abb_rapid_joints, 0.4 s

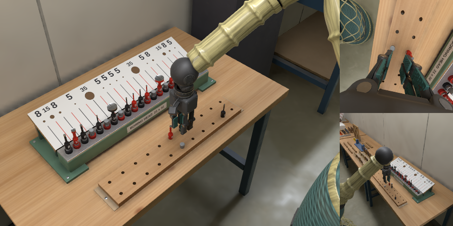R joints 144 29 29 118 -54 -52 -25, 644 -175 116, 0 0 -100, 97 -24 1, 30. Torso joints 523. Base. Camera 219 600 1043, 37 -61 -70, -85 -53 0
MoveAbsJ [143.6,28.9,29.5,117.8,-53.6,-52.0,-25.4], vmax, fine, tool0;
g_MoveTo 30.4;
Set_torso [523.5];
Set_base [0.0,0.0,0.0];

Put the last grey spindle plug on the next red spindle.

MoveAbsJ [139.6,25.6,28.2,120.1,-57.2,-45.0,-20.4], vmax, fine, tool0;
